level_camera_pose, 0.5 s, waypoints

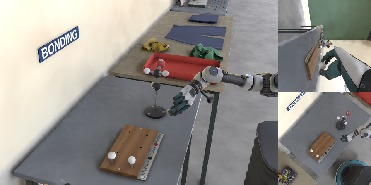R 161 718 1148, -81 58 -12, -3 -24 -97, 21, tips 15 27 124, 24 64 126, 6 64 125, -10 43 56, -22 42 51. Base. Camera 823, 1 48 88, 100 -2 0
R540680537419558488497476403021t500500500i500500500m500500500r500500500l500500500 B500500500

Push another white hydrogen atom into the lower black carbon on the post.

R545678558407536494515524404007t502515496i498491497m500494497
